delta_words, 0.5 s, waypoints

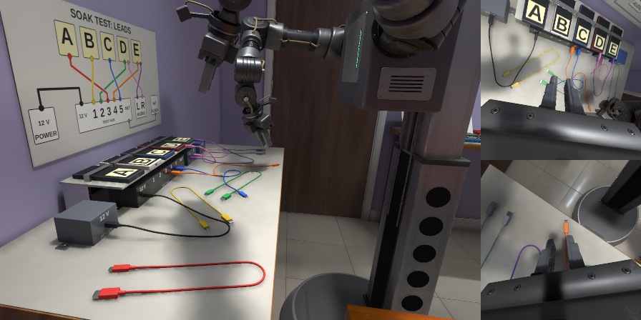R 100 228 986, 40 87 30, 60 0 -80, 21. L -82 17 660, -34 87 34, 16 -31 94, 14. Base. Camera 321, 0 29 96, 100 -2 0

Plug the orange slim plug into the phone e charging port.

R right 35 down 77 away 12 cw 10 L right 0
